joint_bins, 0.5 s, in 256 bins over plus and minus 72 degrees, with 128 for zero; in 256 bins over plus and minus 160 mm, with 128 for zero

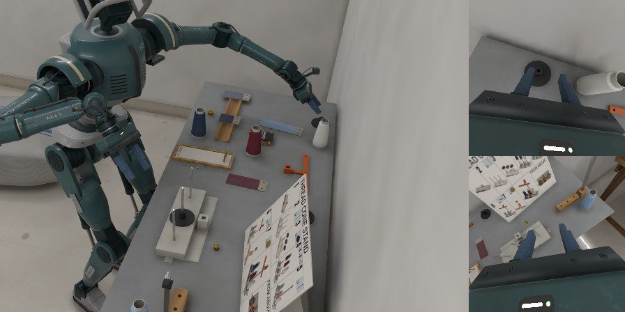R joints 84 87 -64 136 69 -76 -126, 428 -334 309, 70 -4 -71, -6 -100 0, 48. L joints 53 72 -65 67 -119 36 34, 561 636 90, 62 31 -72, 45 -89 1, 48. Torso joints 400. Base. Camera 1197 -1261 1283, -37 71 -60, 85 52 9

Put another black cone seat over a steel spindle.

124 138 125 133 123 136 130 112 128 119 128 112 124 126 131 112 128 128 128 128
